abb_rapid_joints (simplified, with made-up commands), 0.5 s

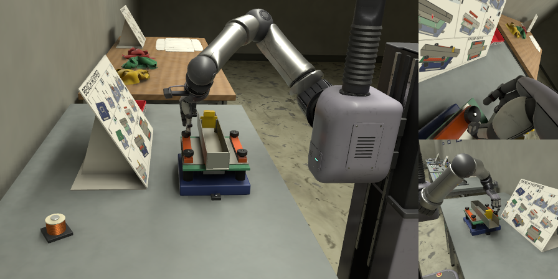R joints 144 35 47 115 -78 -98 139, 433 -175 129, 0 0 -100, 19 -98 0, 20, tips 13 17 104, 13 62 105, 5 37 62, -8 34 55. Torso joints 633. Base. Camera 480 878 522, -10 -92 -38, -100 9 4
MoveAbsJ [143.7,35.0,46.8,115.1,-77.9,-97.8,138.7], v10, fine, tool0;
g_MoveTo 19.9;
Set_thumb [12.8,16.6,104.3];
Set_index [13.1,61.7,104.8];
Set_middle [5.3,36.5,62.5];
Set_ring [-8.4,34.0,55.4];
Set_torso [633.3];
Set_base [0.0,0.0,0.0];

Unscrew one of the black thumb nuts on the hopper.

MoveAbsJ [141.9,34.5,45.3,116.2,-79.3,-95.3,140.8], v50, fine, tool0;
g_MoveTo 20.1;
Set_thumb [12.7,16.5,104.3];
Set_index [13.1,61.8,104.8];
Set_middle [5.3,36.8,63.1];
Set_ring [-7.6,33.5,55.5];
Set_base [-0.2,-0.1,0.0];
